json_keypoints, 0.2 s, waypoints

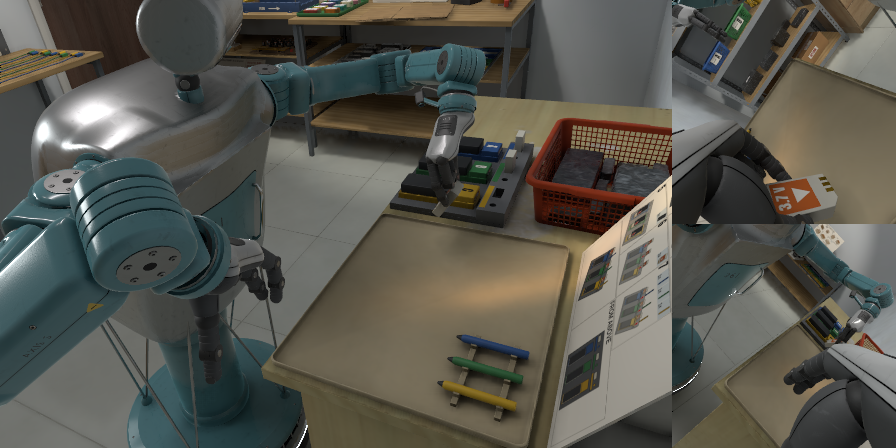R 449 -311 951, 0 0 -100, -11 99 0, 96, tips 15 -12 123, 21 106 124, 4 106 125. L 539 186 855, 19 -2 -98, 6 100 0, 20, tips 16 -23 124, 16 -71 125, 6 -45 63. Base. Camera 734 -608 1317, -40 74 -54, 90 42 -9
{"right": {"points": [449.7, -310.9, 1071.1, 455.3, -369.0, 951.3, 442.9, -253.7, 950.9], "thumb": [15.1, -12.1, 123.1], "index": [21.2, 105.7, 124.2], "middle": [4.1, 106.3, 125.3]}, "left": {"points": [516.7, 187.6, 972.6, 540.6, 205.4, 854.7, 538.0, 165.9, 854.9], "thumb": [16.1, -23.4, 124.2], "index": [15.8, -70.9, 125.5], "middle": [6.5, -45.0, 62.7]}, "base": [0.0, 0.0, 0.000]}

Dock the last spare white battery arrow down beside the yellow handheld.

{"right": {"points": [449.7, -310.7, 1071.1, 455.3, -369.0, 951.4, 443.0, -253.7, 950.9], "thumb": [15.0, -12.0, 123.1], "index": [21.2, 105.6, 124.3]}, "left": {"points": [513.2, 229.9, 969.3, 556.0, 239.2, 856.9, 554.7, 214.1, 857.1], "thumb": [17.3, -38.0, 121.0], "index": [17.3, -56.2, 122.2], "middle": [6.5, -45.0, 62.6]}, "base": [0.1, -0.2, 0.000]}
